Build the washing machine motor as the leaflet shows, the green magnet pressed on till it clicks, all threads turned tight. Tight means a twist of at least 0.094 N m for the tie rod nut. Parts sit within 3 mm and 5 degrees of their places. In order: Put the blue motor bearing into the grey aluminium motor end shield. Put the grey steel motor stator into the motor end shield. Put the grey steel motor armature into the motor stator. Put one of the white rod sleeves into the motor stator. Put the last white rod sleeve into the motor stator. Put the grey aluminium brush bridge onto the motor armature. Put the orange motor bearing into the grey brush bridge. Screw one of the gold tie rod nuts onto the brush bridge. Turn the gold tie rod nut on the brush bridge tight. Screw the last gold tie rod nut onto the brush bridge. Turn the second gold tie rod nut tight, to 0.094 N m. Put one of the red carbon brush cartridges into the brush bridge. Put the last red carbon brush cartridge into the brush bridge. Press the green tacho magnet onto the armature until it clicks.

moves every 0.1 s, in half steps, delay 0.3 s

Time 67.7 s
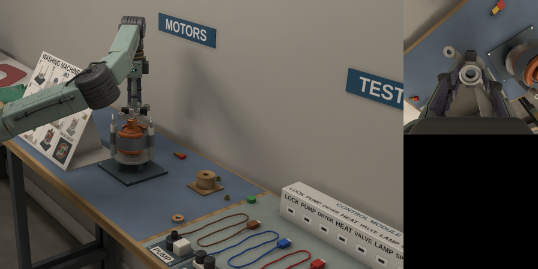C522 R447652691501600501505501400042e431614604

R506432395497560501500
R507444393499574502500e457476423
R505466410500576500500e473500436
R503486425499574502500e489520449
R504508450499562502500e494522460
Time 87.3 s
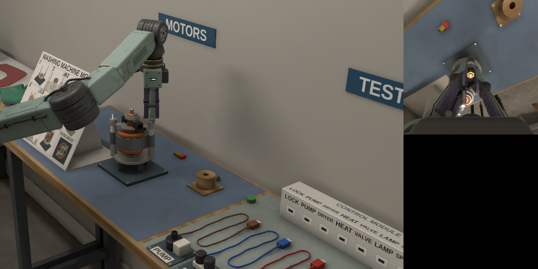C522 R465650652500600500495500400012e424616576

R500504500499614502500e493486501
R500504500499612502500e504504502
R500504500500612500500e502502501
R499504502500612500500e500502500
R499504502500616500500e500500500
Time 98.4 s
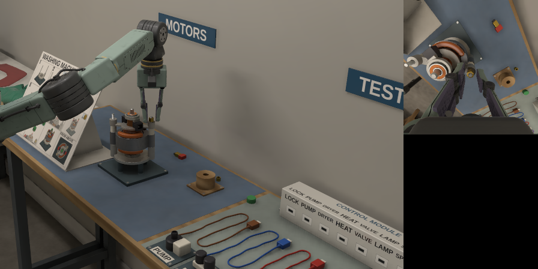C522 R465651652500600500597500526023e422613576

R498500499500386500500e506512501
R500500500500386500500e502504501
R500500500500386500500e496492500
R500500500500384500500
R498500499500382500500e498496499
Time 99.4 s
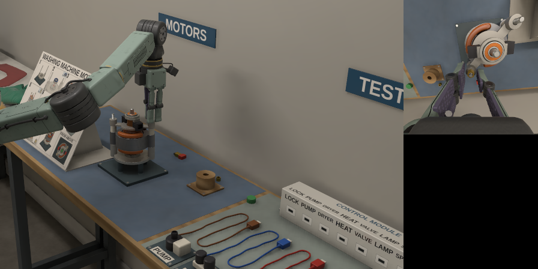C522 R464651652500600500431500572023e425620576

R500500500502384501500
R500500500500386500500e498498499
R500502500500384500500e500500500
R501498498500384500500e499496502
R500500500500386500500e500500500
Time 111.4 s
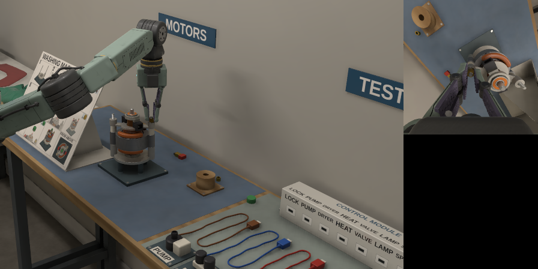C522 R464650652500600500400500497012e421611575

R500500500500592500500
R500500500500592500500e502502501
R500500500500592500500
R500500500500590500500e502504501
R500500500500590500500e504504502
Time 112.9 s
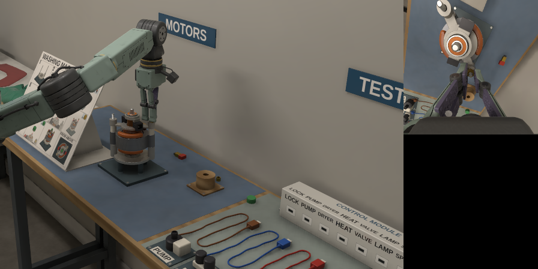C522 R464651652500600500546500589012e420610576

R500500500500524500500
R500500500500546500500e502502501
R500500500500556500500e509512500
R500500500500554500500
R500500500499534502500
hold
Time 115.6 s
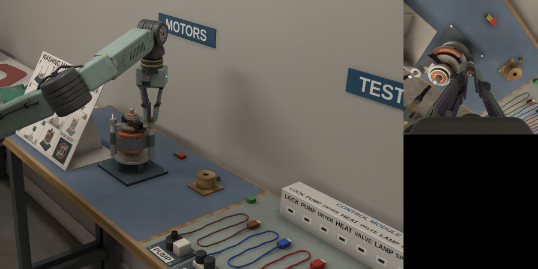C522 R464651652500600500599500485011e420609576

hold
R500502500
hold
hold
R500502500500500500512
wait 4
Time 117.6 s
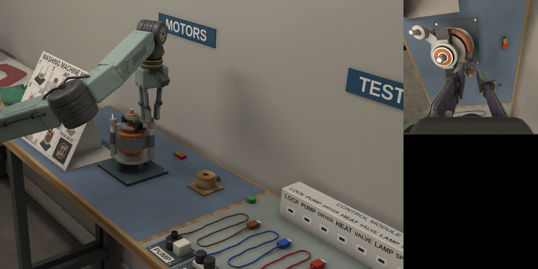C522 R464651652500600500571500571023e425619576

R500500500500396500500e498496499
R500500500500418500500
R500500500500446500500
R500500500500474500500
hold
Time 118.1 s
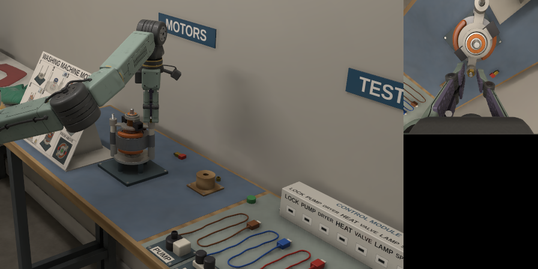C522 R464651652500600500482500598023e425620576

R500500500
hold
R500500500500502500477
R500500500
hold
hold
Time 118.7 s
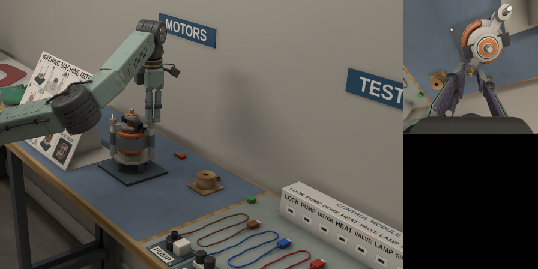C522 R464651652500600500465500594023e426621576

hold
hold
hold
hold
R500500500500512500500
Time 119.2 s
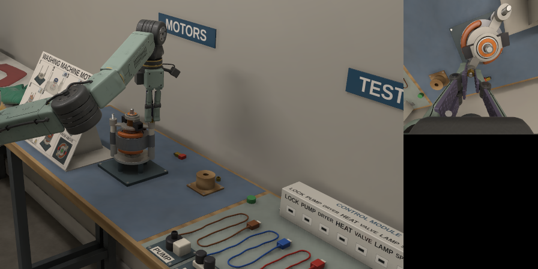C522 R464651652500600500465500594013e426620576

R500500500500534500500
R500500500500550500500
R499500497500558500500
R498500499500546500500
R498500499499524502500
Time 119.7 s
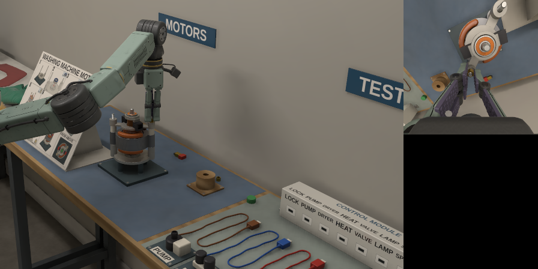C522 R464651652500600500480500598011e425619576

hold
hold
R498500499500524500500
R498500499500546500500
R498500499500558500500
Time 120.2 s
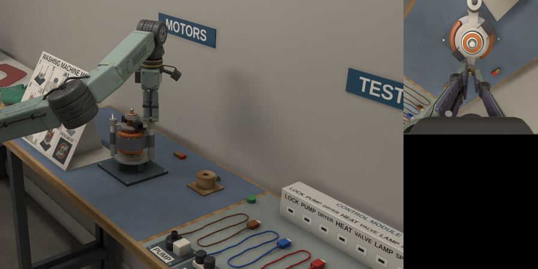C522 R464651652500600500506500600011e424617576

R498500499499556502500
R498500499499538502500
hold
hold
R497500501497500501510
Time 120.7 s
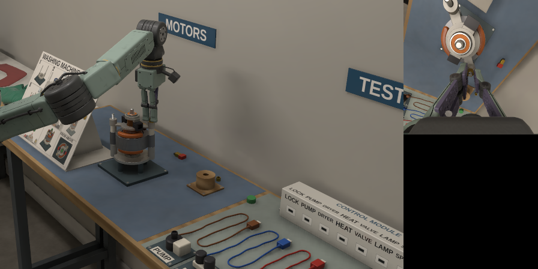C522 R465651652500600501544500590012e422613575

hold
R497500501500500500500
hold
hold
hold
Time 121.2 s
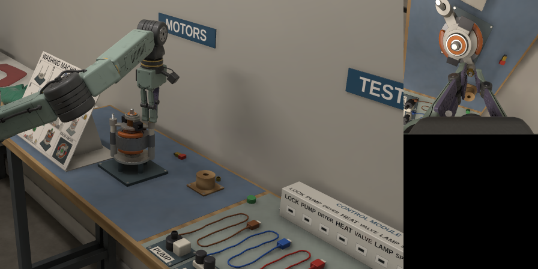C522 R464651652500600500546500589023e422613576

R500486500500492500505
R505474498500482500500
R518476491500462500500
R536492483500440500500
R557508474500422500500
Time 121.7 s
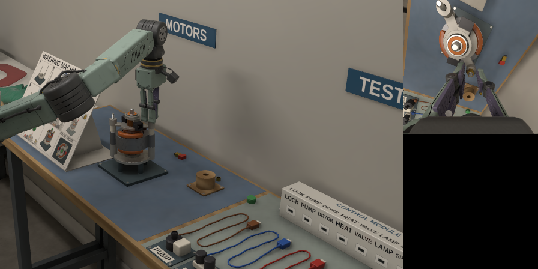C522 R465649652500600500543500590026e422612576

R572522470500412500500
R589542468500410500500
R599558466498416499500e521532520
R605570472499430497500e524526531
R606574479499444497500e528530542
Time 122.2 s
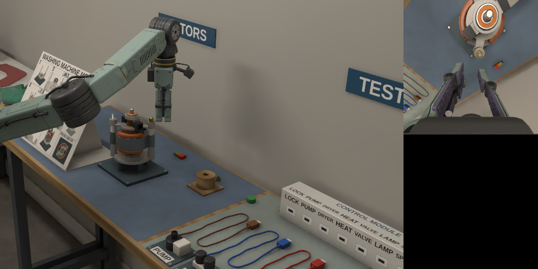C522 R476649647500600500490500599028e426618578

R604580487501454498500e532544551
R597584492501462498500
R580586495499468497500
R560580498500474496500
R535562498500484496500
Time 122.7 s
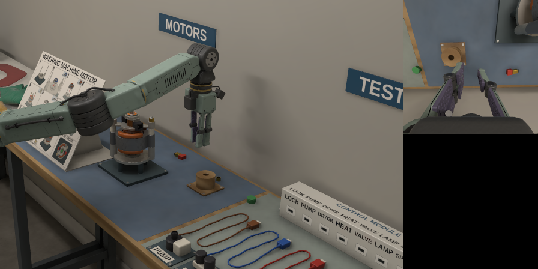C522 R505668641499600500433499574028e435630592

R519546499499490497500
R506522501
hold
hold
hold
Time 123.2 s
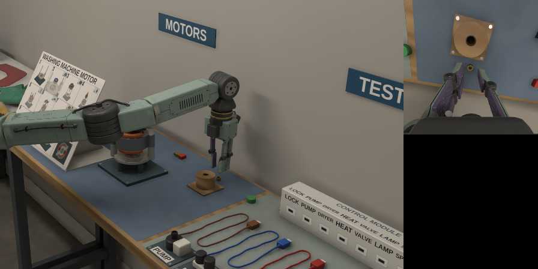C522 R516685640499600500421500561028e438638598

R500518500500504500500
R500536500500506500500
R500540500500506500500
R500526500
R498514499
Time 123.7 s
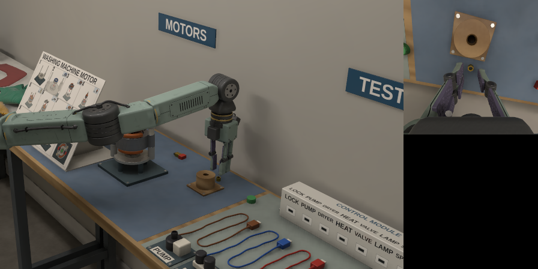C522 R516688640500600500422500563028e438639597

hold
hold
hold
R500498500501500498472
hold
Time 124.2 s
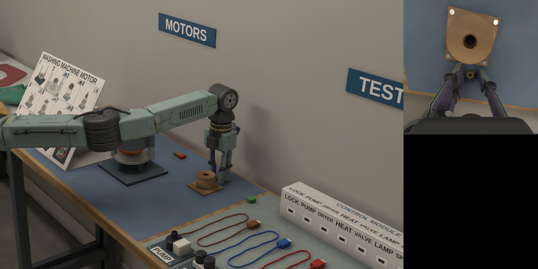C522 R516693640500600500423500564028e438641596

R500500500500500500500
hold
hold
hold
hold
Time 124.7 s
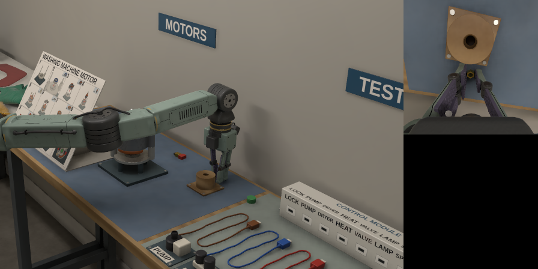C522 R516693640500600500423500564013e438641595

hold
R500498500
R500486500500494500500
R499472502500486500500
R495464509500466500500
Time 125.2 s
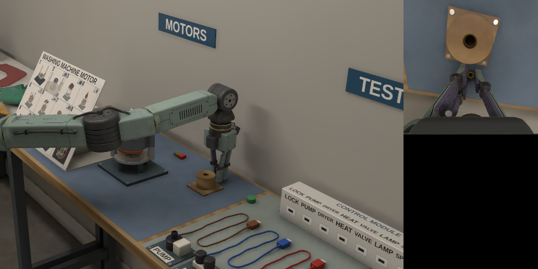C522 R516693640500600500423500564012e438641595

R487462516500444500500
R477458526500422500500
R470452532500412500500
R458444537499406502500
R447438535499402502500
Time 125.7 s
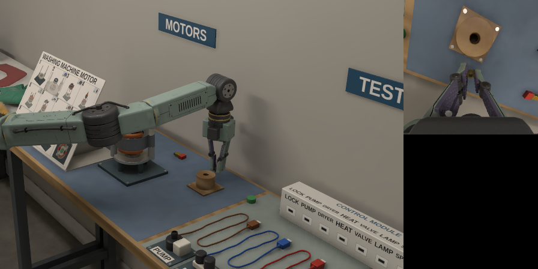C522 R513684643501600500405500530012e437637596

R436432532500402500500
R423424530502404501500
R413424519501414503500e475450466
R409424513499422502500e474448468
R406424507499428502500e474458468
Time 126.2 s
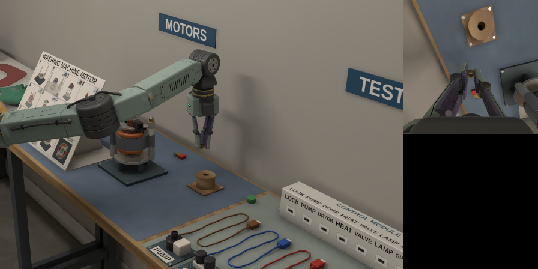C522 R498667652501600500416501446012e434629591

R401422507501432503500
R401426504501434503500
R400430506499432502500
R394444507499424502500e481476481
R390460507499414502500e475472475
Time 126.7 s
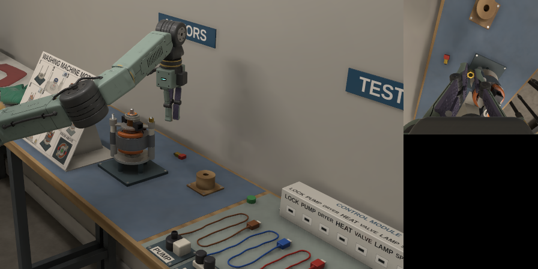C522 R473647654501600501467501406012e428618582

R390484503498408504500e483492473
R395504501498406504500e484498471
R412520499500412504500e490510472
R434524497501428503500e500522479
R461526497501450503500e505524487
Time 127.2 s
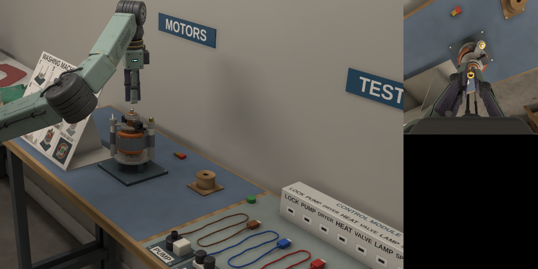C522 R445639655501600500543499410012e422614575

R482526500499470502500e501514489
R495516502e498504495
R499506502502496501500e499502497
R500500500
hold
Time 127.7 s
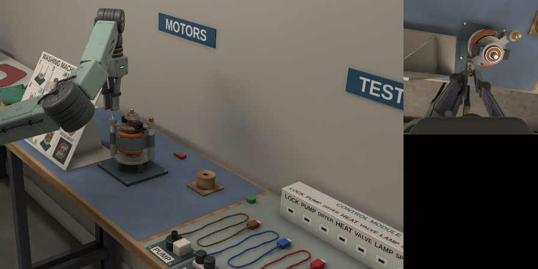C522 R436645655500600500575500434012e422617572

R500502500
R502508501498502499500
R502516501498504499500
R502520501
R500518500
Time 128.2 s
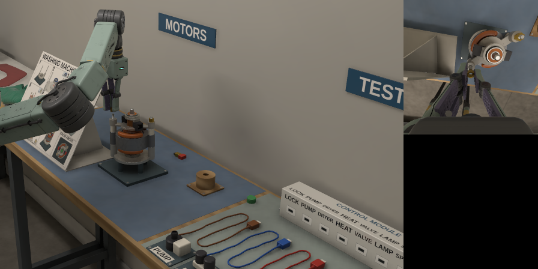C522 R436645655500600500575500434012e422618572

R500518500
R500516500
hold
hold
R501502498500524500500
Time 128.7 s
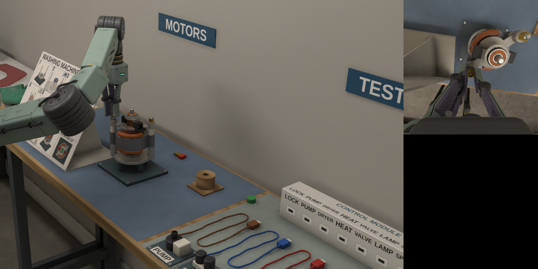C522 R436650655500600500574500433012e423619571

R501502498500554500500
R501502498500584500500e472458490
R501502498500602500500
R501502498500612500500e480474494
R501502498500616500500e499500497
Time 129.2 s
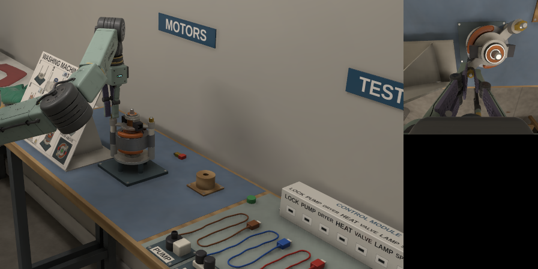C522 R436650655500600500555500416012e421618570

R501502498500614500500e505510498
R501502498500614500500e501504498
R500502500500614500500e500500500
R500502500500614500500e498498499
R500502500500616500500e498498499
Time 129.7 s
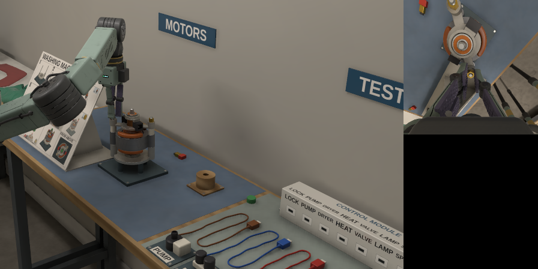C522 R436650655500600500459500409012e418613569

R500502500500614500500e500500500
R500502500500614500500e504506500
R500502500500614500500e499498502
R500502500500614500500e496494503
R502502501500614500500e501500503
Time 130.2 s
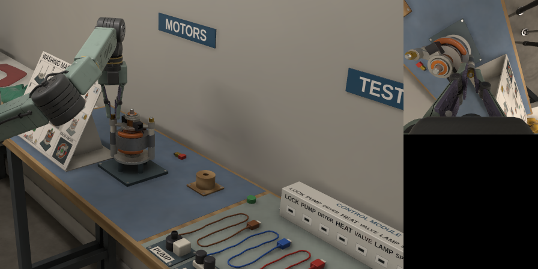C522 R435650654500600500400500499012e418613569

R502502501500614500500e505506503
R502502501500614500500e504504502
R502502501500612500500e502500501
R502502501500612500500e500498500
R502502501500614500500e498498499
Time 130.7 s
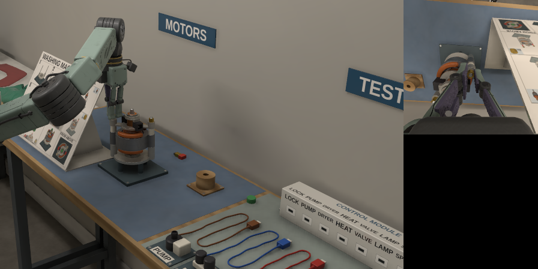C522 R435650655500600500448500585012e418612569

R502502501500616500500e500500500
R503502499500616500500e504506502
R503502499500614500500e498498499
R503502499500612500500e497496501
R503502499500610500500e498498499
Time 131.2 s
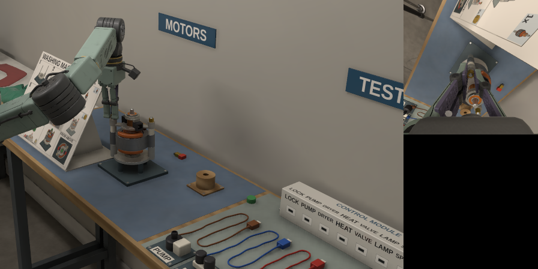C522 R435651655500600500547500588012e418612569

R503502499500594500500e498498499
R503502499500572500500e500500500
R503502499500540500500
R503502499500514500500
hold
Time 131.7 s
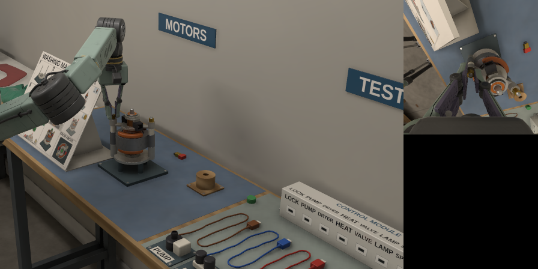C522 R435651655500600500597500526012e417612569

hold
R503502499500500500511
hold
hold
hold
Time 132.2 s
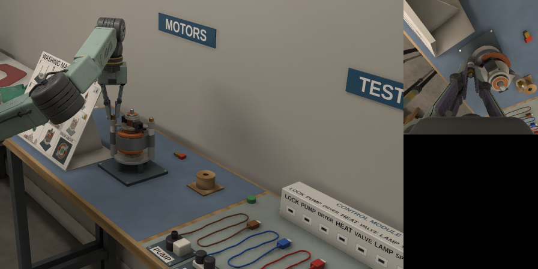C522 R436651655500600500599500514012e417611569

hold
hold
R500500500500480500500e510514503
R498500499500444500500
R499500502500414500500
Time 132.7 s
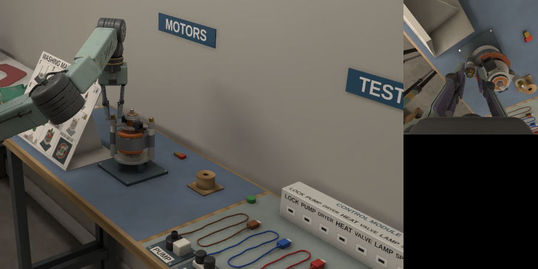C522 R436651655500600500599500514023e417611569

R500500500498398499500e519526508
R500500500498388499500e515522506
R498500499500384500500e506510501
R498500499500384500500e496496498
R500500500500386500500e495492497
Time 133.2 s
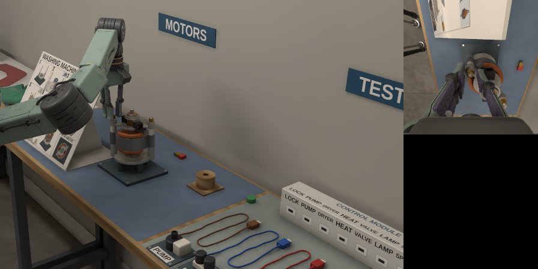C522 R436651655500600500563500578023e422619570

R500500500500384500500e500500500
R500500500500384500500e500502500
R498500499500384500500e498500499
R499500497500384500500e500502500
R501500498500386500500e500500500
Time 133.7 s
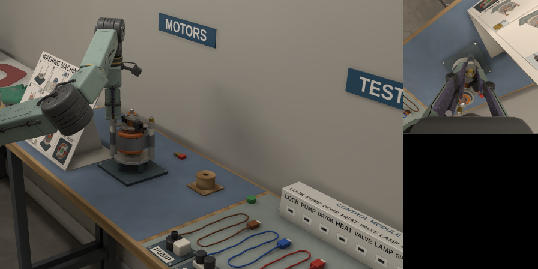C522 R436651655500600500465500594023e422619570

R502500501500384500500e500498500
R500500500500386500500e500498500
R500500500500384500500e498496499
R501500498500384500500e500502500
R501500498500384500500e502504501
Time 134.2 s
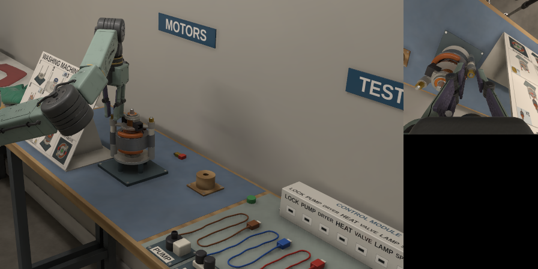C522 R436651655500600500401500516023e422619570

R500500500500386500500e498498499
R502498501500386500500e502500501
R502498501500384500500e502502501
R502500501500382500500e500500500
R500500500500384500500e494490499
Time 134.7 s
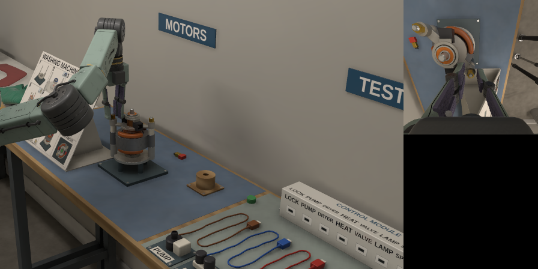C522 R436651654500600500428500431023e422619570

R500500500500386500500e502502501
R500500500500392500500e502502501
R499500502500400500500e505508503
R500500500500426500500e502502501
R500500500500464500500
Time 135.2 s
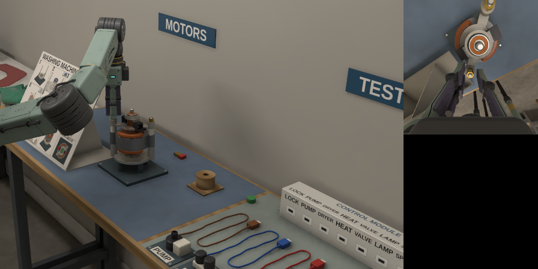C522 R436650654500600500524500403023e422619570

hold
hold
R500500500500500500477
hold
hold
hold
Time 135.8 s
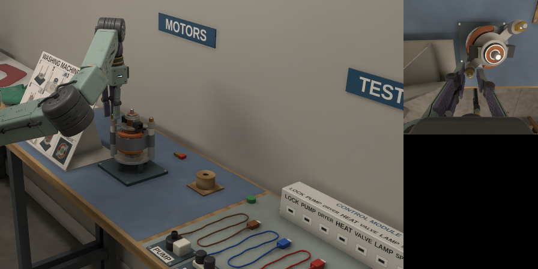C522 R436650654500600500562500422023e422619570

hold
hold
hold
hold
R503500499500506500500
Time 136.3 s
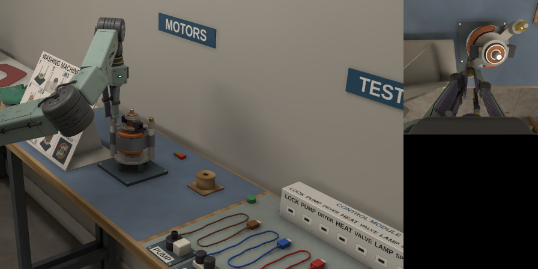C522 R436650655500600500562500422012e422620570

R503500499500536500500
R501500498498572499500e474460493
R501500498498598499500
R501500498500612500500e480472494
R501500498500616500500e498498499
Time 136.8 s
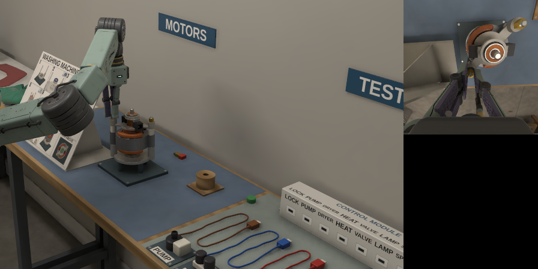C522 R436650655500600500549500413012e420616570

R501500498498616499500e498496499
R501500498498616499500e496494500
R501500498500616500500e500500500
R501500498500616500500e503506499
R500500500500618500500e502502501
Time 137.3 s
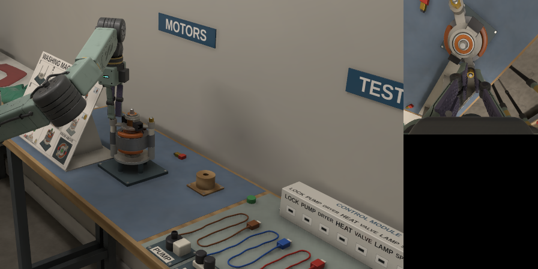C522 R436651655500600500452500412012e417612569

R500500500498616499500e500498500
R500500500498618499500e498496499
R500500500500614500500e497494501
R500500500500614500500e498498499
R500500500500616500500e502504501
